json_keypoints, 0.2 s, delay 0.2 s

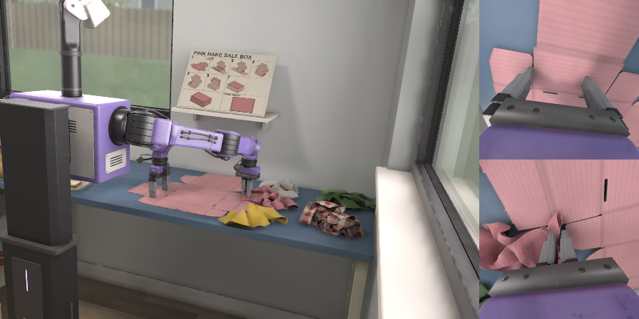R 598 -435 35, -1 1 -100, 6 100 1, 12. L 475 -79 15, 0 0 -100, 100 -1 0, 94. Base. Camera -1036 -934 629, 92 30 -25, 33 -94 7
{"right": {"points": [599.1, -436.1, 155.2, 597.3, -451.2, 35.1, 599.3, -419.5, 35.3]}, "left": {"points": [474.7, -79.1, 135.0, 531.6, -79.7, 15.0, 417.7, -79.1, 15.0]}, "base": [0.0, 0.0, 0.000]}

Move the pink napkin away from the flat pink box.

{"right": {"points": [604.9, -451.9, 142.0, 603.2, -484.9, 22.1, 607.1, -419.8, 21.9]}, "left": {"points": [474.5, -77.5, 130.9, 532.3, -78.5, 11.3, 418.3, -76.8, 10.5]}, "base": [0.1, 0.0, 0.000]}
